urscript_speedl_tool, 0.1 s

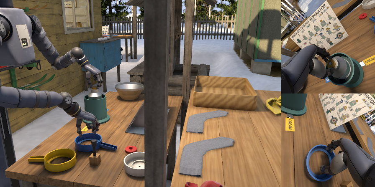R -265 542 1113, 0 100 1, 80 -1 60, 53, tips 15 12 125, 24 81 125, 7 81 125, -10 40 66, -21 39 60. L -283 398 1452, 0 100 -1, -98 0 20, 27, tips 15 -27 125, 24 -71 126, 6 -67 126, -10 -41 66, -21 -39 59. Base. Camera 614, 0 29 96, 100 1 0

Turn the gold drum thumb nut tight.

speedl(in_tool([0.000, 0.000, 0.000, 0.00, 0.00, 0.00]), a=5) # right
rq_move(113) # right
set_thumb([0.000, 0.000, 0.000]) # right
set_index([0.000, 0.000, 0.000]) # right
set_middle([0.000, 0.000, 0.000]) # right
set_ring([0.000, 0.000, 0.000]) # right
set_little([0.000, 0.000, 0.000]) # right
speedl(in_tool([-0.010, -0.002, -0.006, -0.02, -0.06, -0.29]), a=5) # left
rq_move(190) # left
set_thumb([0.003, -0.034, 0.001]) # left
set_index([0.001, 0.027, -0.010]) # left
set_middle([0.000, -0.029, -0.010]) # left
set_ring([0.000, 0.000, 0.000]) # left
set_little([0.000, 0.000, 0.000]) # left
set_base([0.000, 0.000, 0.00])
